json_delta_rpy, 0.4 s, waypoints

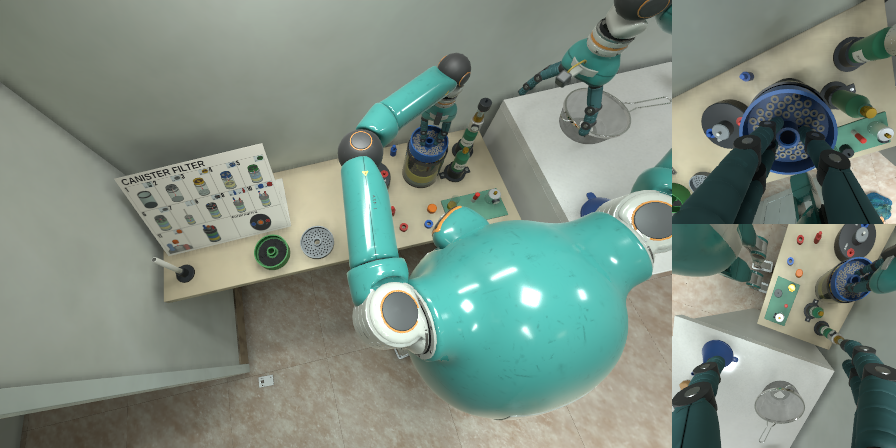R 306 -256 417, 0 1 -100, 96 29 0, 126, tips 0 -75 146, 12 74 147, -12 74 147. L 472 -91 194, 0 6 -100, -55 -84 -5, 18, tips 0 24 155, 12 -8 155, -12 -13 157. Base. Camera -12 295 988, 38 -5 -93, -32 -94 -8

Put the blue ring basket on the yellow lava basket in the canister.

{"right": {"position": {"x": -0.1, "y": -0.1, "z": 0.0}}, "left": {"position": {"x": -0.3, "y": -0.2, "z": -49.0}, "rotation": {"roll": -0.1, "pitch": -0.1, "yaw": 0.0}, "grip": 0.02, "thumb": {"thumb_x": 0.0, "thumb_y": -8.2, "thumb_z": -1.2}, "index": {"index_x": 0.0, "index_y": 5.5, "index_z": -1.2}, "middle": {"middle_x": 0.0, "middle_y": 3.7, "middle_z": -0.5}}}
